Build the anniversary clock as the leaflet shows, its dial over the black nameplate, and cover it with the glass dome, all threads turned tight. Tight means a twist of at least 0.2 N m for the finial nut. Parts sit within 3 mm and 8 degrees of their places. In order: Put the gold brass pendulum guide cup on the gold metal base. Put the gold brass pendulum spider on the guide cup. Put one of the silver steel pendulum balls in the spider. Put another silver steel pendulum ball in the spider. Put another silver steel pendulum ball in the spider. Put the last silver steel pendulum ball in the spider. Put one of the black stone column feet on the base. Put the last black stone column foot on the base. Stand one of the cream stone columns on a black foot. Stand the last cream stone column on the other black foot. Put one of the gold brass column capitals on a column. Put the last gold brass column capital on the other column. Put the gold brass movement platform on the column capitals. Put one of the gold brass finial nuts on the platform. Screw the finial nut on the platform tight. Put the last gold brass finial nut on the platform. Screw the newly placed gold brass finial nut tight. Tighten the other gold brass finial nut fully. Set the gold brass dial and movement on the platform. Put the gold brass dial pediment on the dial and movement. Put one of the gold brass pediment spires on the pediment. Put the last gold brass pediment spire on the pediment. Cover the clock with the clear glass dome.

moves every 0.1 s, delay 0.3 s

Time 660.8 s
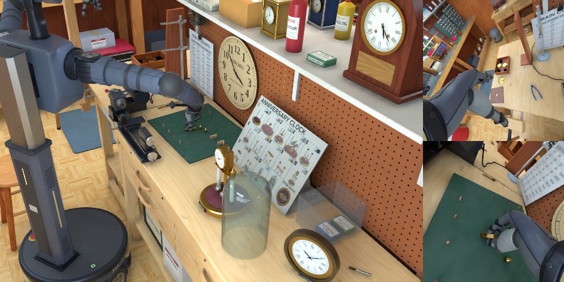C533 R476776702500600500484500599005t514536625i524555626m507557625r490540563l479539557e464681617 L354668798500600500452500412096t515512623i521394624m504394625r487393622l472396602e270656778

R500486500
R500485500t503516495r500501497l500501498
R499487500
R500492500l500501498
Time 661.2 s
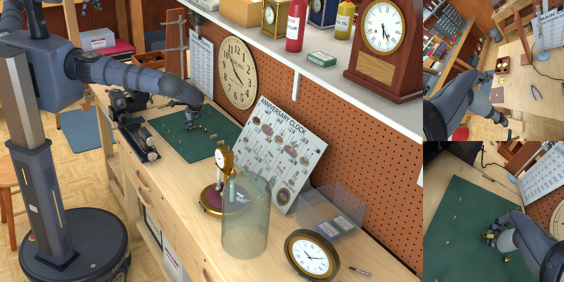C533 R476773701500600500484500599005t514536624i524555626m506557625r490540560l479540555e463681616 L355668798500600500452500412096t515512623i521394624m504394625r487393622l472396602e270656778

Rr499501498l500501498
hold
hold
Rr500502499
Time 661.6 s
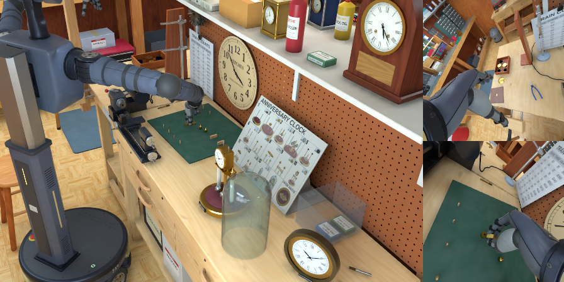C533 R476768701500600500484500599005t515536625i524554626m507557625r490541558l479541553e462680613 L354668798500600500452500412096t515512623i521394624m504394625r487393622l472396602e270656778

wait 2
R500500501
hold
R500500500
hold
R500499500
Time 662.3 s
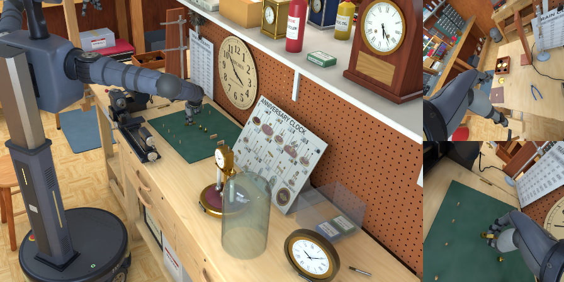C533 R476768702500600500484500599005t515536625i524555626m507557625r490543556l478541551e462680613 L354668798500600500452500412096t515512623i521394624m504394625r487393622l472396602e270656778

R500493500
R500487500
R500485497
R501485494500501500500
R503486489500503500500
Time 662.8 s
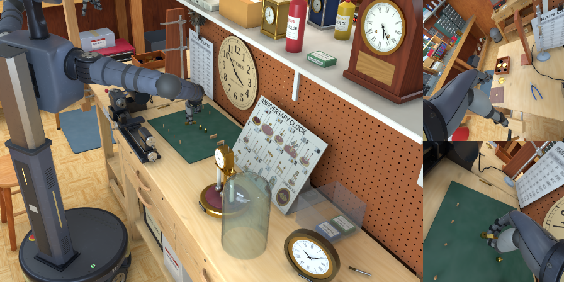C533 R476766702500600500484500599005t515536625i524555626m507557625r490543556l478541551e462680613 L355668798500600500452500412096t515512623i521394624m504394625r487393622l472396602e270656778

R505488482500505500500
R508484472500508500500
R511479462500511500500t504516495e474504463
R512477455501513500500
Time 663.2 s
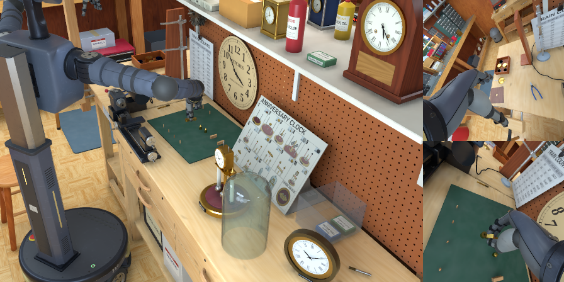C533 R477760698500600500487500599005t515536625i524555626m507557625r490543556l478541551e459680608 L354668798500600500452500412096t515512623i521394624m504394625r487393622l472396602e270656778

R513476454501514500500
R514476453500514501500
R514476454499513501500
R514477454499513500500
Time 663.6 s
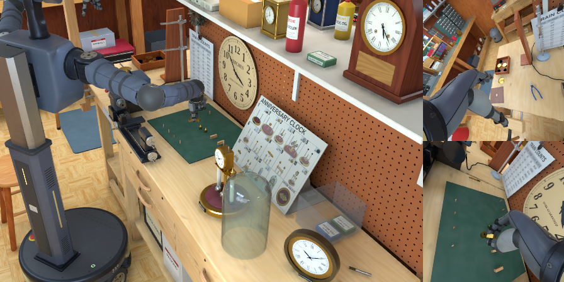C533 R483750678501600501508499600005t516535625i524555626m507557625r490543556l478541551e445681588 L354668797500600500452500412096t515512623i521394624m504394625r487393622l472396602e270656778

R513477454500514500500
R513477454500514500500
R514477453500513500500e475501486
R514477454500513500500e477500488
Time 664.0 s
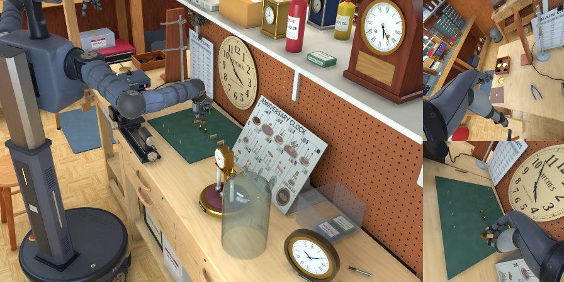C533 R488741660500600501526499597005t516536625i524555626m507557625r490543556l478541551e434681579 L355668798500600500452500412096t515512623i521394624m504394625r487393622l472396602e270656778

R514477454500514500500e479499490
R514477453499514500500e482497492
R514477453500513500500e484493493
R513478454500513500500e488493495
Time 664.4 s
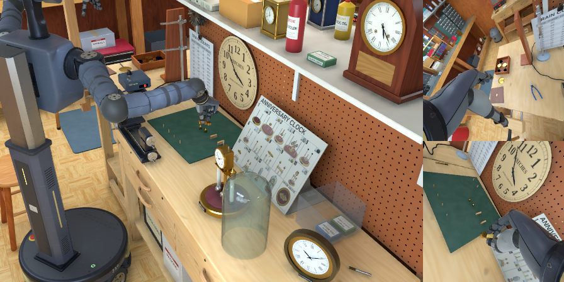C533 R495730639500600501545499589005t516536625i524555626m507557625r490543556l478541551e422681572 L354668798500600500452500412096t515512623i521394624m504394625r487393622l472396602e270656778

R514477454500514500500
R514477453500514500500
R514478453499514500500
R514478453499514500500
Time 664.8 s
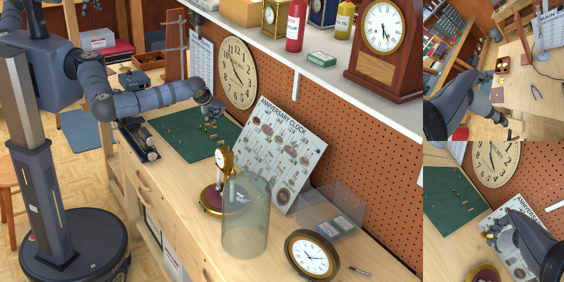C533 R501720619501600502563498578005t516536625i524555626m507557625r490543556l478541551e415679569 L354668798500600500452500412096t515512623i521394624m504394625r487393622l472396602e270656778

R514478453500513500500
R514478454500513499500
R513479456500513499500
R510483464499511500500
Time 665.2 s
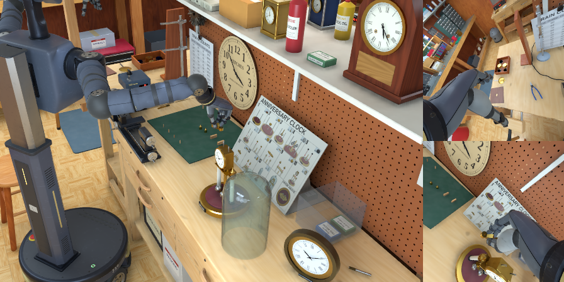C533 R507710597501600501578498562005t516536625i524555626m507557625r490543556l478541551e412675568 L354668798500600500452500412096t515512623i521394624m504394625r487393622l472396602e270656778

R507488473499508500500
R505496482499505500500
R504505488500504500500
R503512493
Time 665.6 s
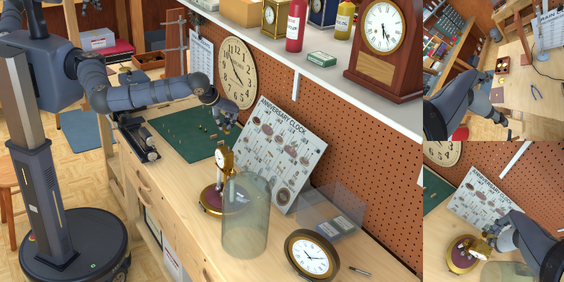C533 R512702580501600501588498548005t516536625i524555626m507557625r490543556l478541551e414671569 L354668797500600500452500412096t515512623i521394624m504394625r487393622l472396602e270656778

R501516497
R500517500
R499516500
R499510500
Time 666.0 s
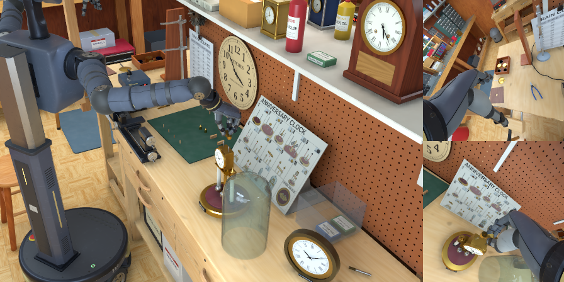C533 R514705575501600502590498543005t516536625i524555626m507557625r490543556l478541551e415672569 L354668798500600500452500412096t515512623i521394624m504394625r487393622l472396602e270656778

hold
hold
hold
R500500500
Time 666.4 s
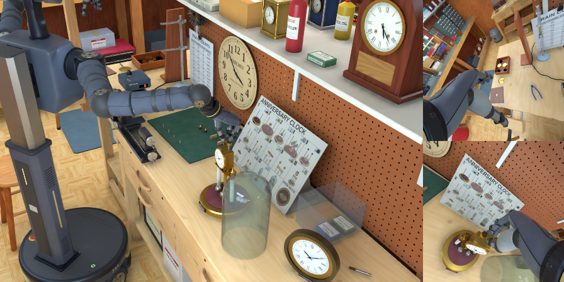C533 R514711575502600501590498543005t516536625i524555626m507557625r490543556l478541551e415675569 L354668798500600500452500412096t515512623i521394624m504394625r487393622l472396602e270656778

R500502500500501499500
R500503500
R500502499500501500500
R500502499
R500502500
R500502501
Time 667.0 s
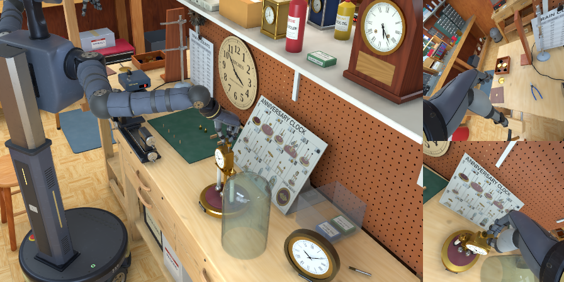C533 R514712575502600501590497543005t516536625i524555626m507557625r490543556l478541551e414675569 L354668798500600500452500412096t515512623i521394624m504394625r487393622l472396602e270656778

R499503500
hold
hold
hold
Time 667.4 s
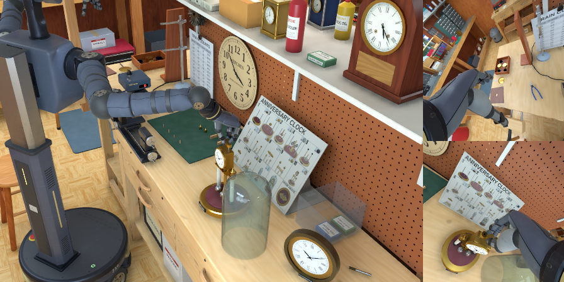C533 R514713575502600501591497542005t516535625i524555626m507556625r490543556l478541551e414676569 L354668798500600500452500412096t515512623i521394624m504394625r487393622l472396602e270656778

R500502500
R500503500
hold
hold
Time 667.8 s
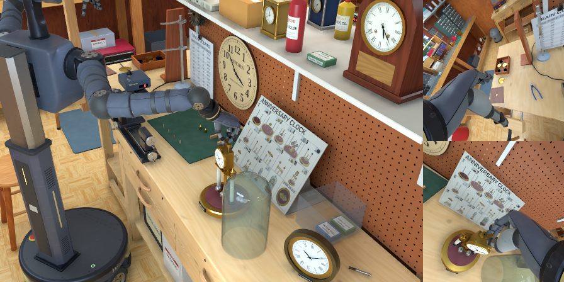C533 R514713575502600501591497542005t516536625i524555626m507556625r490543556l478541551e414676569 L354668798500600500452500412096t515512623i521394624m504394625r487393622l472396602e270656778

hold
R500500500
R500502500
R500503500
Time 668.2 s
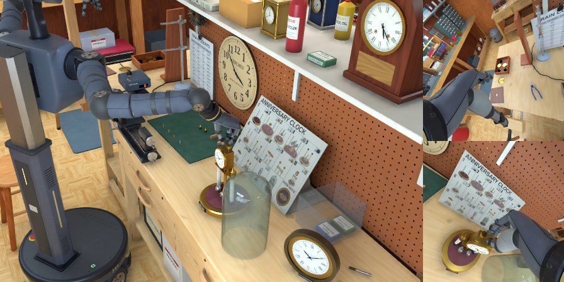C533 R514714575502600501591498542005t516535625i524555626m507556625r490543556l478541551e414676569 L355668798500600500452500412096t515512623i521394624m504394625r487393622l472396602e270656778

R500504500
R500504500
R500504500
R500504500
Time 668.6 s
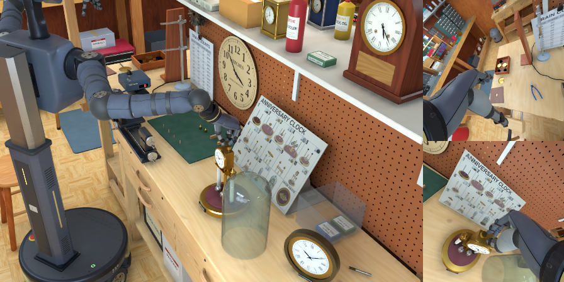C533 R514715575502600501591498542005t516535625i524555626m507556625r490543556l478541551e414677569 L354668798500600500452500412096t515512623i521394624m504394625r487393622l472396602e270656778

R500504500
R499503500
R499502500
hold
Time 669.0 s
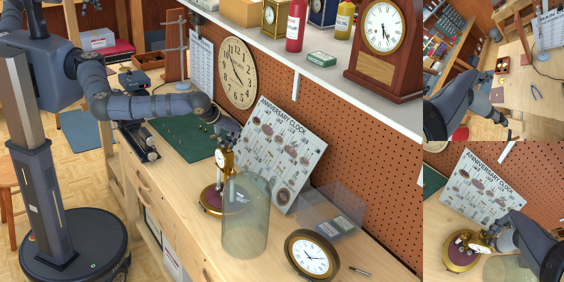C533 R514717575502600501591498542005t516535625i524555626m507556625r490543556l478541551e414678569 L354668798500600500452500412096t515512623i521394624m504394625r487393622l472396602e270656778

R500500500
Rt502516494i497490496
Rt501512496i498492497m499496498
Rt500504499i499497499m500499499
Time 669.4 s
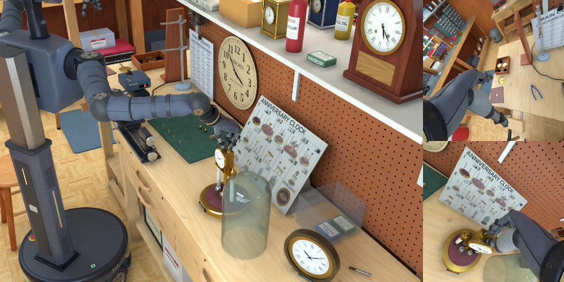C533 R514718575502600501591497542005t516535625i524555626m507556625r490543556l478541551e414678568 L354668798500600500452500412096t515512623i521394624m504394625r487393622l472396602e270656778

Rt500499500i500501500m500501500
Rt501498500i500503500m500502500
Rt501497500i500504500m500503500
Rt501496500i500504500m500504500
Rt500492500i500509500m500506500r500498504l500500503
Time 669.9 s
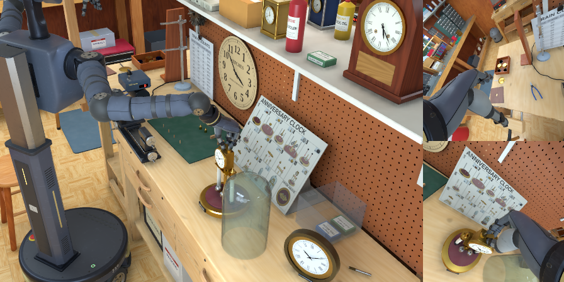C533 R514718575502600501591497542007t515534625i524555626m507557625r490543556l478541551e414678568 L354668798500600500452500412096t515512623i521394624m504394625r487393622l472396602e270656778

Rt500492500i500507500r500499504l500499503
Rt499493500i500504499r500498507l501498506
Rt499495500r500500504l500499503
Rr500500504l500500503
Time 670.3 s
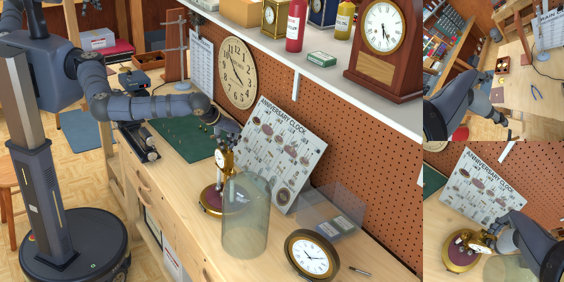C533 R514718575502600501591497542015t516531624i524561626m507562625r490543556l478541552e414678568 L354668798500600500452500412096t515512623i521394624m504394625r487393622l472396602e270656778

Rr500500502l500500502
Rr500500502
Rt500499500r500500502
R500499500r500500502l501500501
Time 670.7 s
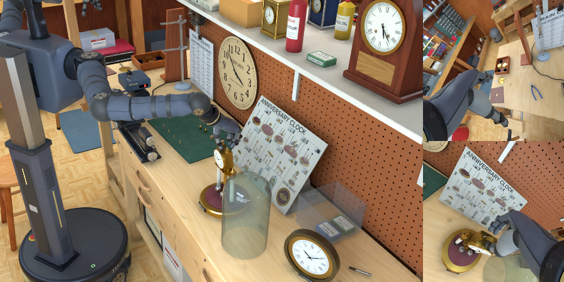C533 R514718575502600501591498542024t515525624i524565625m507565625r490541564l478540558e414678568 L354668798500600500452500412096t515512623i521394624m504394625r487393622l472396602e270656778

R500495500t500501500r500499501
R500490500r500499501
R499485500t500502500l500499501
R499482500t500503500
R500484500
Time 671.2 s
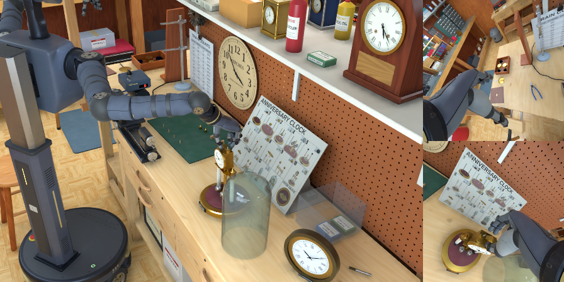C533 R514716575502600501591498542024t515526624i524565625m507565625r490541566l479540559e414678568 L355668798500600500452500412096t515512623i521394624m504394625r487393622l472396602e270656778

R501487500
R500493500
hold
hold
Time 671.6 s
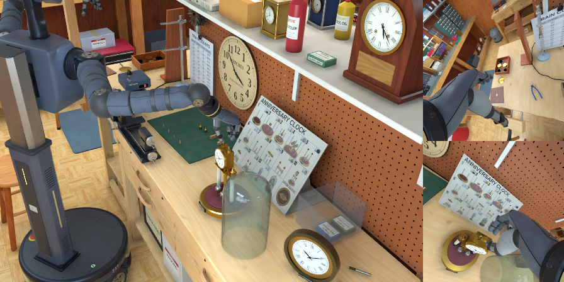C533 R513709575502600501591497542021t515528624i524565625m507565625r490540566l479539560e414675569 L354668798500600500452500412096t515512623i521394624m504394625r487393622l472396602e270656778

hold
Rt500496501i499506502m499497498
Rt499483503i497519503m499485486
Rt500471501i497531501m499479468
R500499500t500467498i494532497m500483456
Rt501474496i495523495
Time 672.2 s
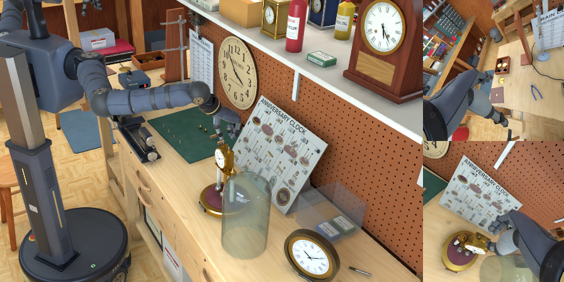C533 R513708575502600501591497542023t515527625i524568626m506563624r490540566l479539560e414674569 L354668798500600500452500412096t515512623i521394624m504394625r487393622l472396602e270656778

Ri494511497m501499484
Rm501500495
Ri498501500m500501496
hold
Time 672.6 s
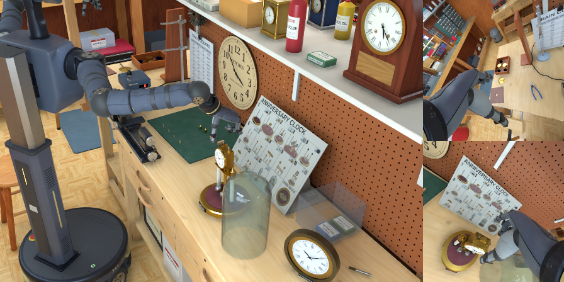C533 R513708575502600501591497542066t515492624i518603624m506543579r490540566l479539560e414674569 L354668798500600500452500412096t515512623i521394624m504394625r487393622l472396602e270656778

hold
hold
hold
hold
hold
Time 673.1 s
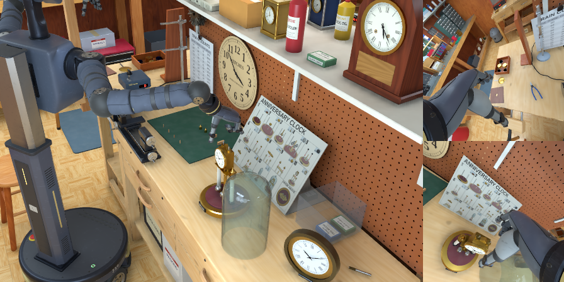C533 R514708575502600501591497542071t515488623i515605624m506544574r490540566l479539560e414674569 L354668798500600500452500412096t515512623i521394624m504394625r487393622l472396602e270656778

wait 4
R500494500t500506502i500495502
R500488501t500510502i500491502
R499486503t500517501i500488501
R498489506t500513500i500488500
R497497512t500510500i500490500
R496506519501500501500t500512500i500489500
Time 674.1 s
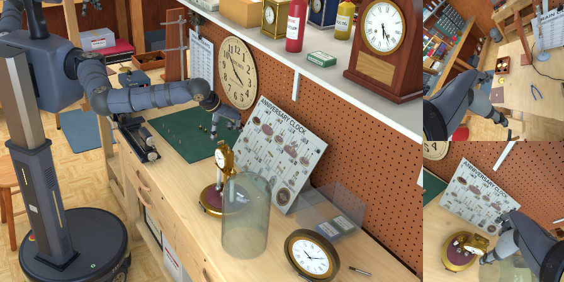C533 R514705575502600501591497542061t515495625i515598626m506544574r490540566l479539560e415673569 L354668798500600500452500412096t515512623i521394624m504394625r487393622l472396602e270656778

R494513530t500514500i500488500e492499497
R493518541501499501500i500489500
R491520547502499501500t500509500i500488500
R491521549502499501500t500508500i500489500
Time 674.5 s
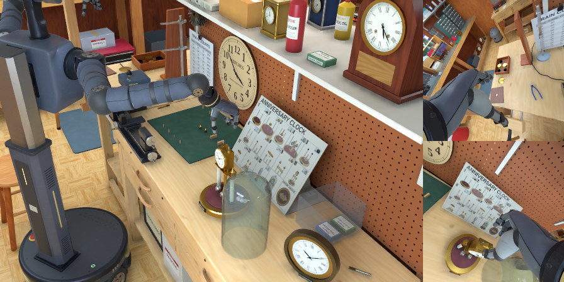C533 R512705582501600502591498542038t515511625i515584626m506544574r490540566l479539560e414672569 L354668798500600500452500412096t515512623i521394624m504394625r487393622l472396602e270656778

R491521548502499501500t500500499i500496499
R491521548502499501500t500507498i501492498m500500498r500500498l500501498
R491521548502499501500t500501500i500499500m501500500r499500500l501500500
R490521548502499501500t500505500i500494500m500500499r500500499l500500499
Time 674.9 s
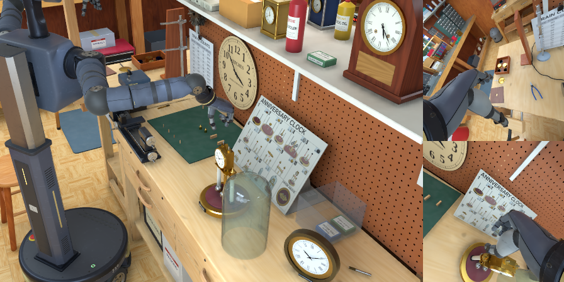C533 R508714603500600504590499544019t515523625i515570626m506543574r490540566l479539560e411672568 L354668798500600500452500412096t515512623i521394624m504394625r487393622l472396602e270655778

R490521548502500501500t500507499i500492499m500500497r500501498l500500498
R491522548502500501500t499500500i499500500m500500501r500500501l500500501
R491522548502499501500t499499501r500500501
R491522548502499501500t500497501m500500502
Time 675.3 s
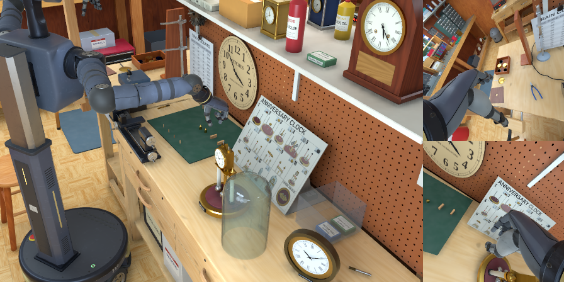C533 R504723624498600506590499544014t515526624i516566625m506543573r490540565l479539559e414670569 L354668798500600500452500412096t515512623i521394624m504394625r487393622l472396602e270655778

R491522548502499501500m500500501e526505513
R491522548i500501500e528510515
R491522548502499501500
R491522548
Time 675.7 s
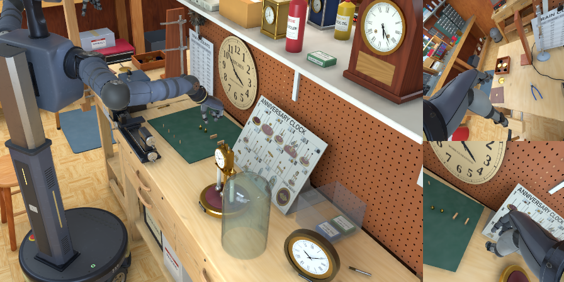C533 R500735648496599509589499546014t515526624i515567625m506543574r490540566l479539560e427670575 L354668798500600500452500412096t515512623i521394624m504394625r487393622l472396602e270655778

R491523548502500501500
R491523548502500501500
R491522547502499501500
R492522547
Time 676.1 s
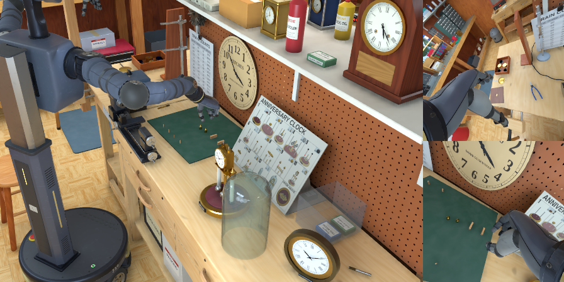C533 R496743667495599511589499546014t515526624i515567625m507543574r490540566l479539560e437673581 L354668798500600500452500412096t515512623i521394624m504394625r487393622l472396602e270655778

R492522546501500501500
R491521543502500501500
R493517532
R495512521501499500500
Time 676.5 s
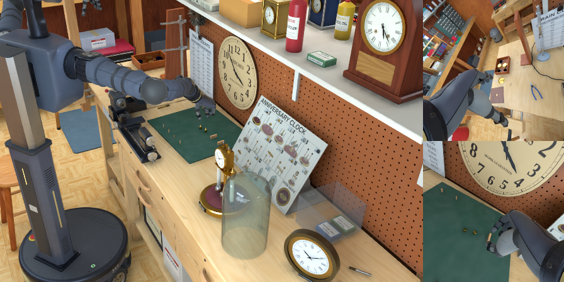C533 R492754688493599513588500547014t515526624i515567625m507543574r490540566l479539560e451677595 L354668798500600500452500412096t515512623i521394624m504394625r487393622l472396602e270655778

R497511513
R498513508
R499515504
R499514502
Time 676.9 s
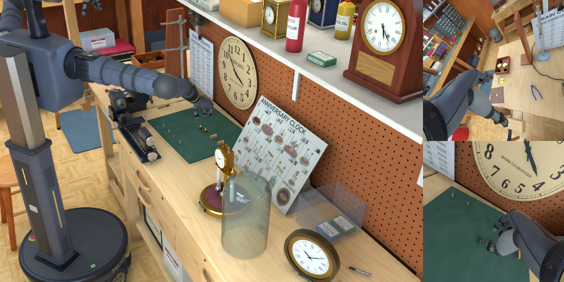C533 R490761701492599515588500548014t515526624i515567625m507543574r490540566l479539560e460679609 L354668798500600500452500412096t515512623i521394624m504394625r487393622l472396602e270655778

R500508500
R500502500
hold
hold
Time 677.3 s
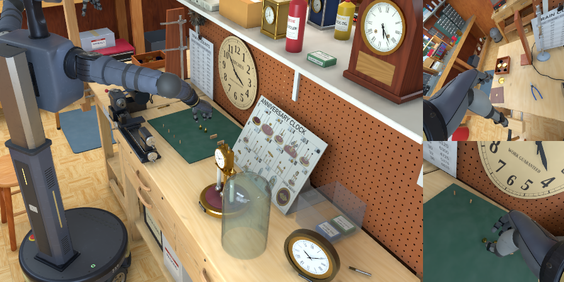C533 R489767703492599515588500548014t515526624i515567625m507543574r490540566l479539560e462680613 L355668798500600500452500412096t515512623i521394624m504394625r487393622l472396602e270655778

R499506500
R499513501
R499516501
R499516501
